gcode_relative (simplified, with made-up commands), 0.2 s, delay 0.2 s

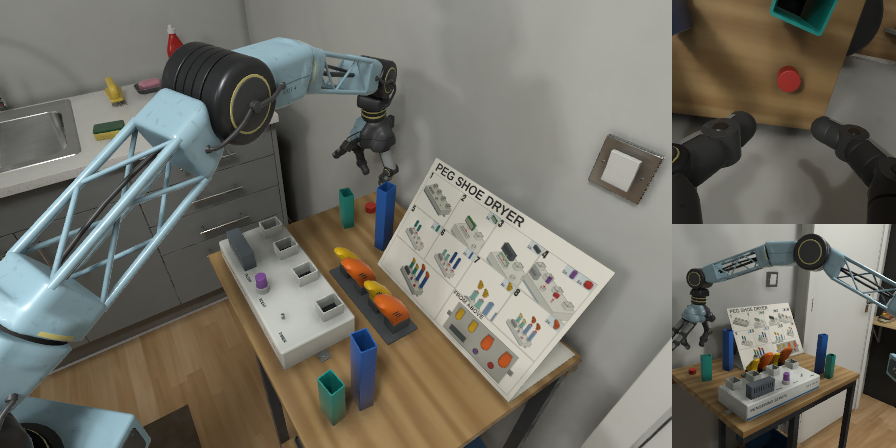R 917 -376 138, 11 -2 -99, 67 74 6, 45, tips 0 -35 176, 30 125 157, 0 33 178, -30 122 159. Base. Camera -33 -449 753, 75 15 -64, 17 -99 -3

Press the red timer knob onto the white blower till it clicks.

G91 G1 X3.0 Y0.2 Z-16.4 A1.9 B0.9 C-4.1 S44.8
